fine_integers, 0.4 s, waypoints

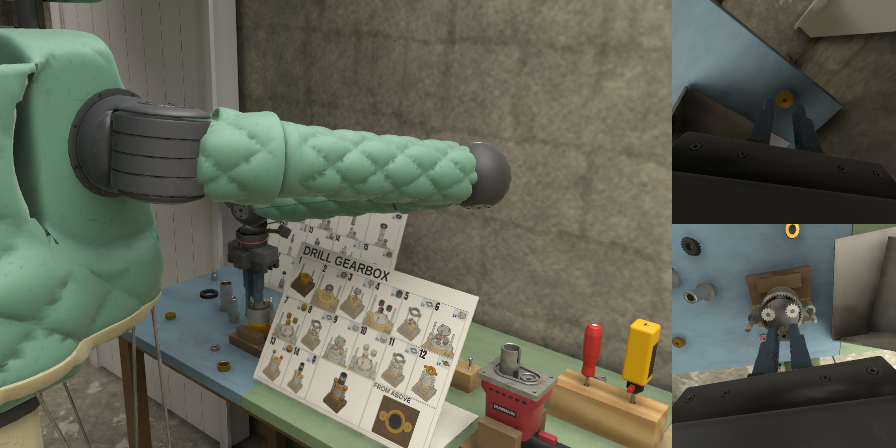R 507 -22 127, 0 0 -100, -4 -100 0, 15. L 912 314 49, 0 0 -100, 96 28 0, 25. Base. Camera -545 -955 762, 78 53 -32, 57 -82 1
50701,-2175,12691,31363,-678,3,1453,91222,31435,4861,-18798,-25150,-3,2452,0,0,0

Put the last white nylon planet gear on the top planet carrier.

50667,-2085,11611,31366,-669,15,0,91219,31432,4875,-18802,-25151,0,2452,-5,0,1
